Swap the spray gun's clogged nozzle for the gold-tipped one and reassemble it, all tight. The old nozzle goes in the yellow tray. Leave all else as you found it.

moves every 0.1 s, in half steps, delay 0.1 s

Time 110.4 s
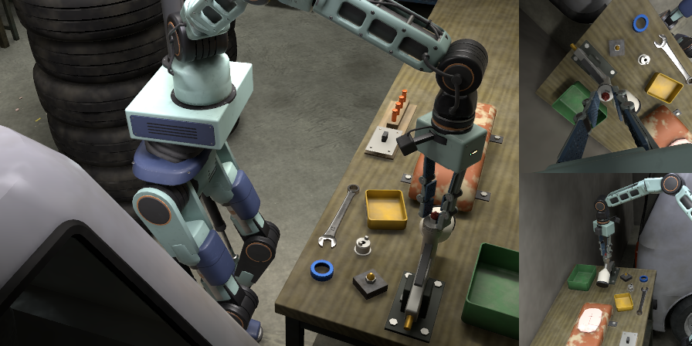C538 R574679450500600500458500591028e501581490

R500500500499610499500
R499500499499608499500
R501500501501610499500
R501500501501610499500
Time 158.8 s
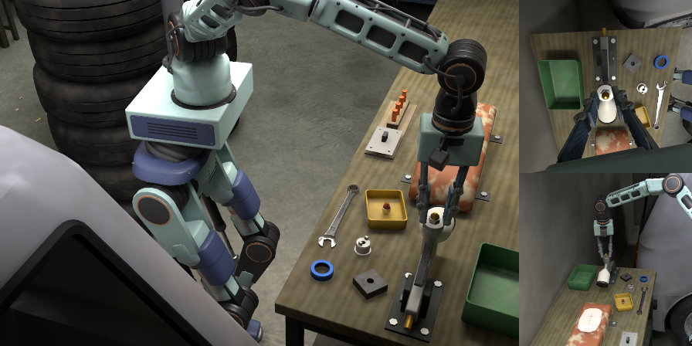C538 R574680450500600500400500498028e496586483

R500500500500390500500
R500500500499392501500e485522478
R500500500499410501500
R500502500500430500500
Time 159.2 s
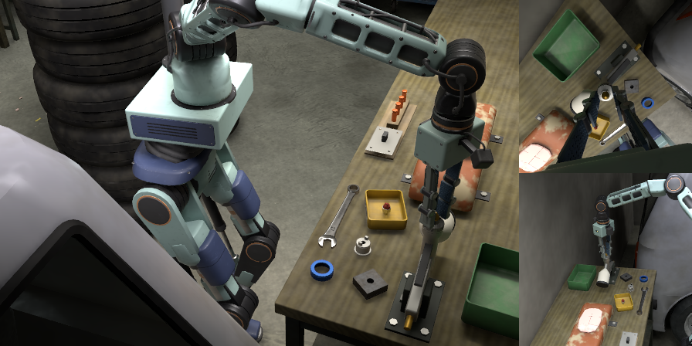C538 R574680450500600499429500429028e493590479

R500500500501460501500
R500500500500488500500
hold
R500500500500500500472
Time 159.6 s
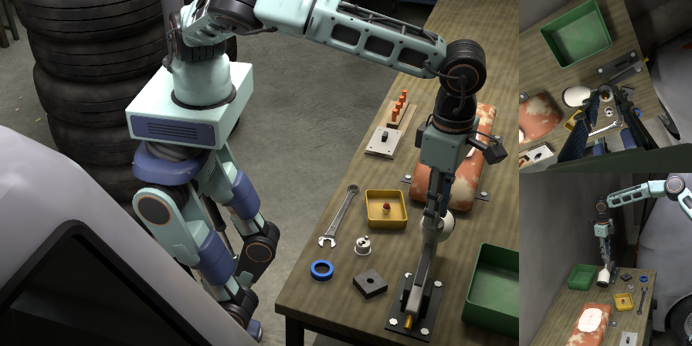C538 R574680450500600500443500418028e492591479

hold
hold
hold
hold
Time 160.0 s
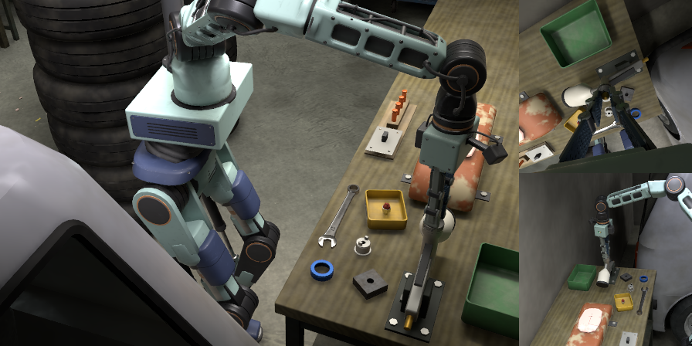C538 R574680450500600500443500418016e493591479

hold
R500500500500504500500
R500500500500526500500
R500500500500552500500
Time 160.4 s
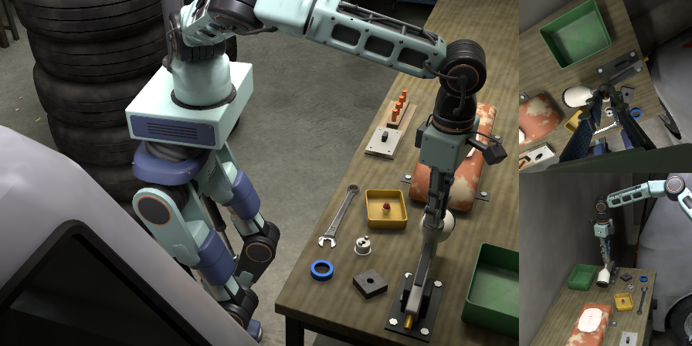C538 R574680450500600500437500422016e493591479

R500500500500576500500
R500500500500592500500
R500500500499600499500
R500500500499600499500e507484516
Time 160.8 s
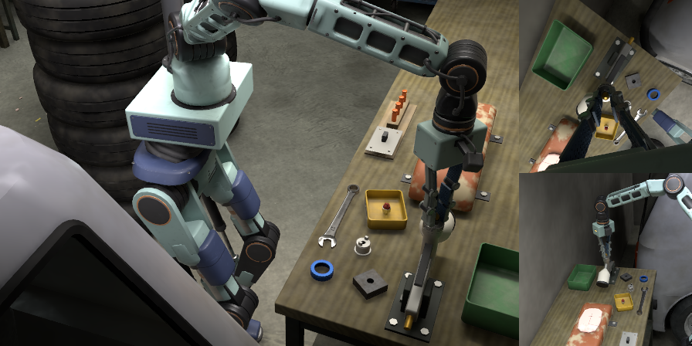C538 R574680450500600500403500476016e496587483

R500500500500600497500
R500500500500600497500
R500500500499602499500
R500500500500600500500
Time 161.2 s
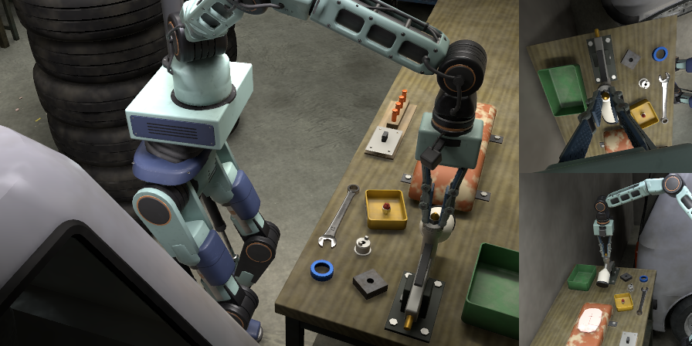C538 R574680450500600500413500549016e498584486

R500500500500602500500
R500500500499598499500e510488516
R500498500499598499500
R500498500499598499500
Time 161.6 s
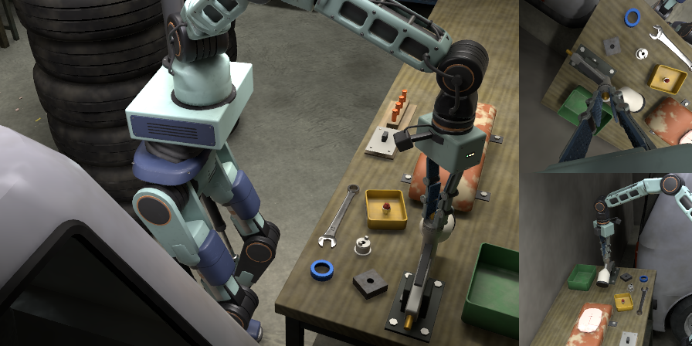C538 R574680450500600500470500595016e501581490

R500498500499586499500
R500498500500568500500
R500498500500540500500
R500500500500516500500
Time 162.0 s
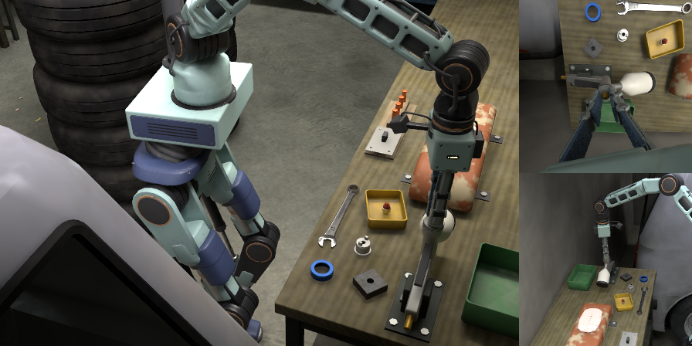C538 R574680450500600500517500599017e503580493

hold
hold
R501500499500504500516
hold
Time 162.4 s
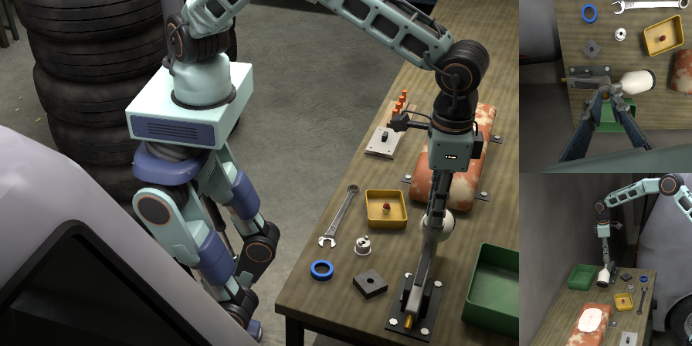C538 R574680450500600500518500598018e503580493

hold
R499500501
hold
hold
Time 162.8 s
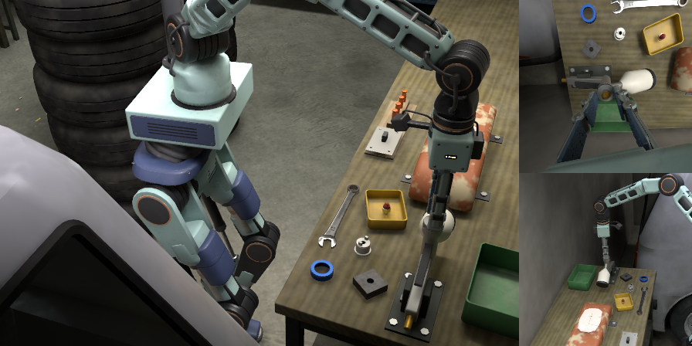C538 R574680450500600500520500598033e503580493

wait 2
R500480500
R498460504500496500500
R484454527500482500500
R465460553500470500500
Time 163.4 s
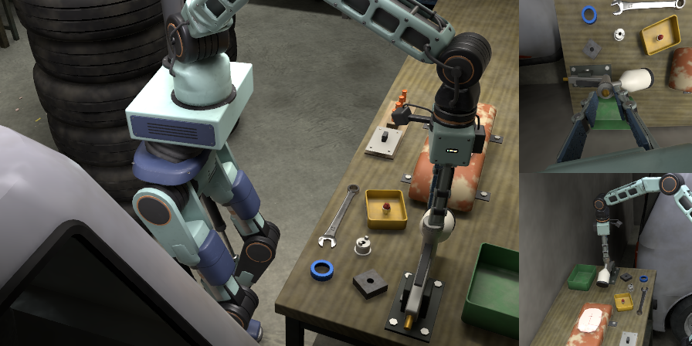C538 R573674451500600500516500599033e501576496

R450476575500464500500
R441496589500460500500e442442544
R440510593501460501500
R441518592501462501500
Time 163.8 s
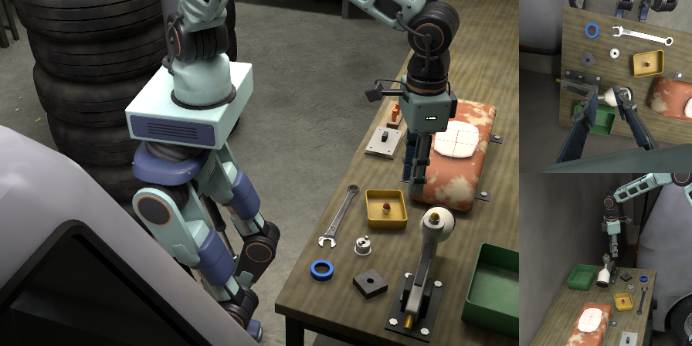C538 R562671468501600499488501599033e489563506

R443528591501462501500
R443538588501462501500
R446552585503460503500
R452566577503460503500
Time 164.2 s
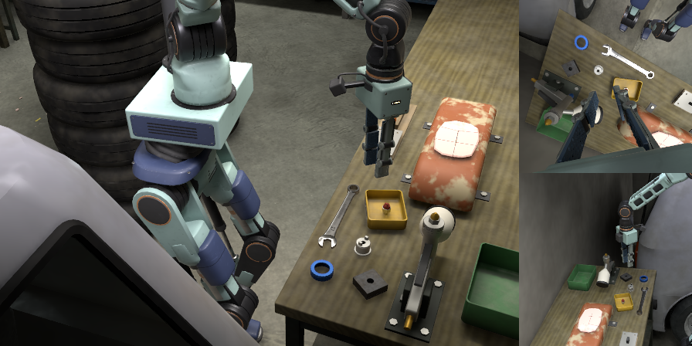C538 R549677487501600499460501592033e482556516

R462582561501462501500
R468592550501462501500
R478598535501462501500
R485600522501462499500e544542444
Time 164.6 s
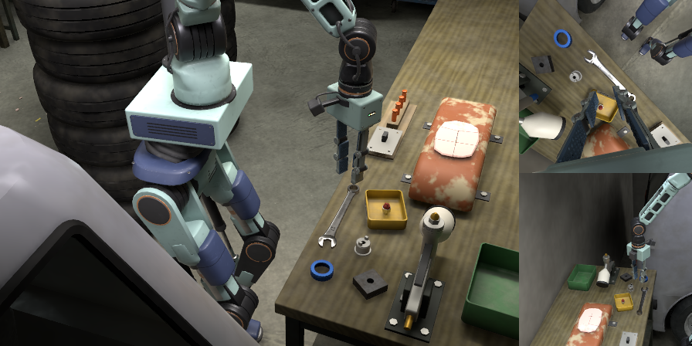C538 R541696500500600499435500576033e487560511

R494580511501462499500e538540453
R496554504500460500500e529532467
R500526500499460501500e512518478
R500508500500462500500
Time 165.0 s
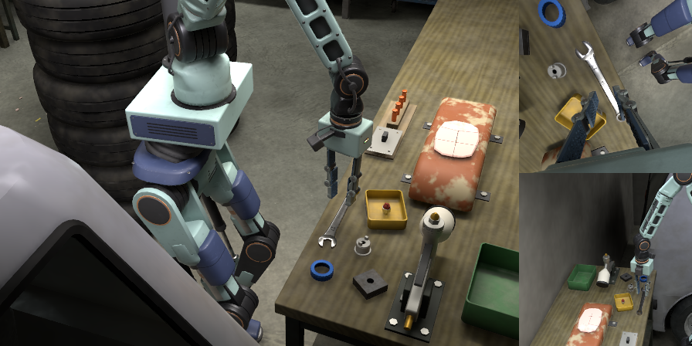C538 R539712502500600500415500553033e493567502

R500500500500476500500
hold
hold
hold
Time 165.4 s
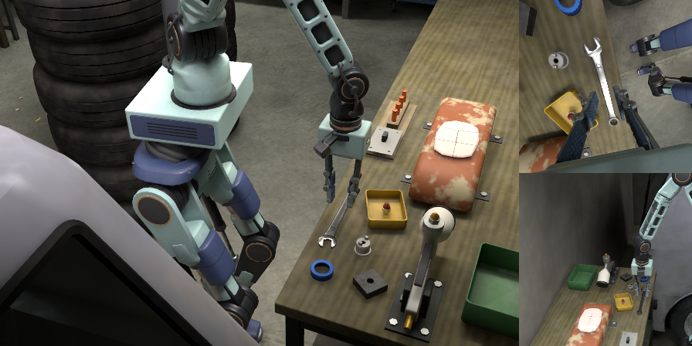C538 R539712502500600500408500540033e493567501

R496512490
R495526483500502500500
R496536482
R497540486
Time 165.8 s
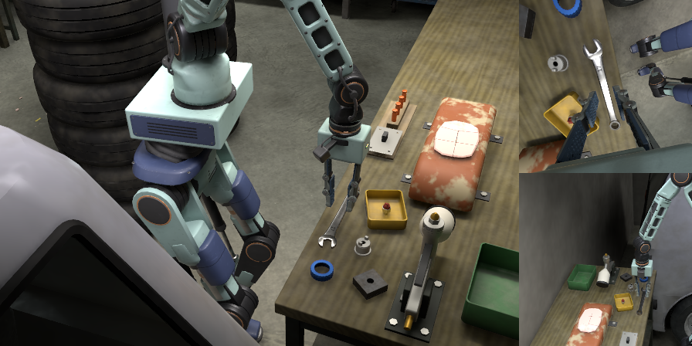C538 R539716500500600500409500541033e495570498

R496534493
R499522499
R500510500
hold
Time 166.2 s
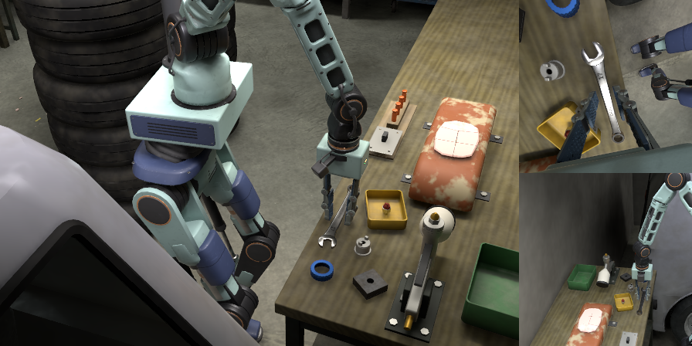C538 R538722499500600500409500541033e498573497

R501502499499500499490
R501502499499500499490
R501502499500500500467
hold
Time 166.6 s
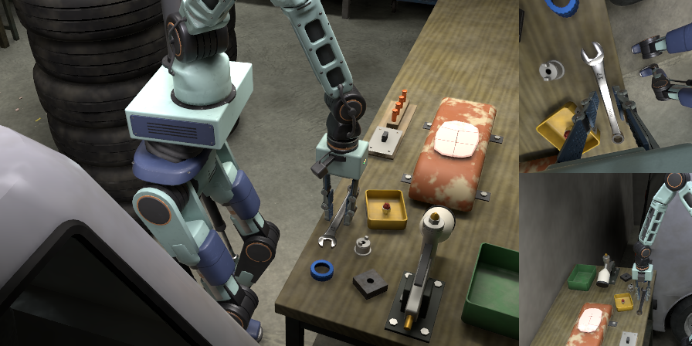C538 R538722499500600500409500541021e498573497

hold
hold
hold
hold
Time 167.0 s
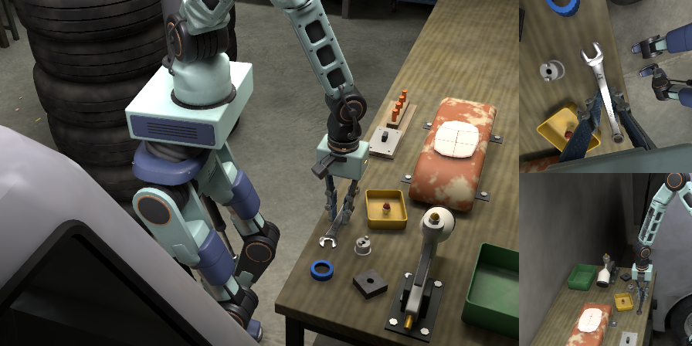C538 R538722499500600500409500541018e498573497

R500486500
R500468500
R500440500
R500420500500498500500
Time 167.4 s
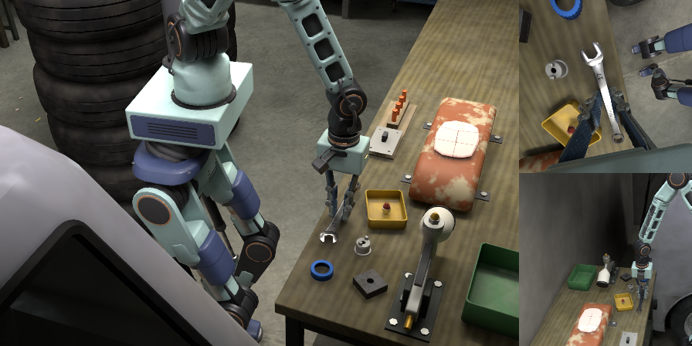C538 R539715499500600500409500541018e493569499

R503410497500486500500
R507408493501472501500
R517410486501466501500
R526412478501464501500e456486509
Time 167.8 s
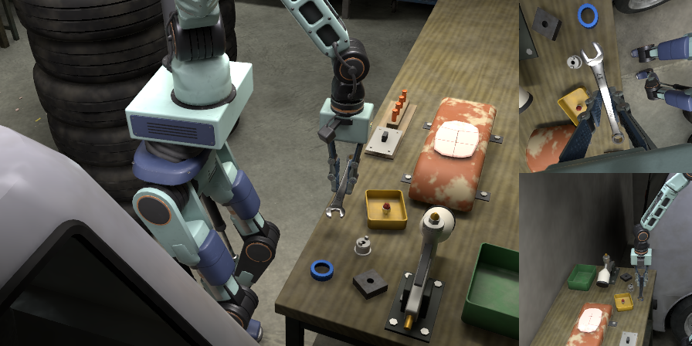C538 R540695497500600500403500525018e480561506

R539422468500464500500
R550436457500464500500
R563456448500464500500
R569474442500464500500
